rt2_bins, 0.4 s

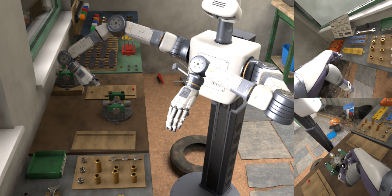R 323 -581 215, -74 0 -67, 28 91 -30, 5, tips 18 32 106, 18 60 108, 7 45 63, -10 43 56, -22 42 51. L 476 74 349, 0 0 -100, -100 0 0, 96, tips 15 12 123, 21 -106 124, 4 -106 125, -13 -107 122, -28 -104 102. Base. Camera 1338 661 1085, -64 -56 -52, -66 75 1

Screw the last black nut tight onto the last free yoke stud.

0 129 129 104 130 141 166 255 128 128 128 128 128 128 128 128 128 128 128 128 128 128 128 128 128 128 128 128 128 0 128 128 128 128 128 128 128 128 128 128 128 128 128 128 128 128 128 128
